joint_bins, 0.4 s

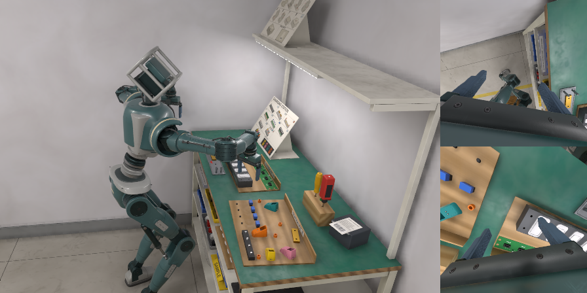R joints 116 69 -122 113 -86 75 22, 420 -326 101, 7 3 -100, -34 94 0, 99. L joints 141 96 -122 127 -83 107 -101, 299 398 183, 1 0 -100, 72 -70 1, 110. Torso joints 341. Base. Camera -517 -1651 997, 45 78 -42, 88 -48 5

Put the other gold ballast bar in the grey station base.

129 170 135 96 119 142 116 230 128 128 128 128 128 128 128 255 128 128 128 128
